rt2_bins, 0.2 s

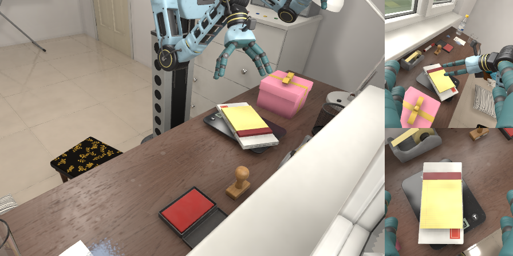R 486 -280 176, 52 -29 -81, -49 -87 -1, 112, tips 19 -74 126, 19 74 126, -19 74 127, -19 -74 126. L 489 2 379, 28 -90 -33, -85 -39 36, 112, tips 19 66 131, 19 -66 131, -19 -66 131, -19 66 131. Camera 864 -903 485, -54 61 -58, 71 70 7

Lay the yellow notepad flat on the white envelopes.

0 128 128 128 128 127 127 0 128 128 128 128 128 128 128 128 128 128 128 128 128 128 128 128 128 128 0 128 128 128 128 128 128 128 128 128 128 128 128
